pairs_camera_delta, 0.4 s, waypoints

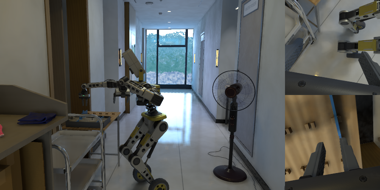R -636 109 2561, -1 99 15, -99 -2 11, 27. L -175 51 1882, -18 75 64, 95 -3 30, 99. Base. Camera 1312, 0 -99 -15

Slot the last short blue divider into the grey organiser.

R: position x=-1 y=+1 z=-1 rotation rx=+0.1 ry=+0.0 rz=-0.2 | L: position x=-1 y=+1 z=+0 rotation rx=+0.1 ry=+0.0 rz=-0.1 | base forward=+17 left=+0 turn_left=+0.0
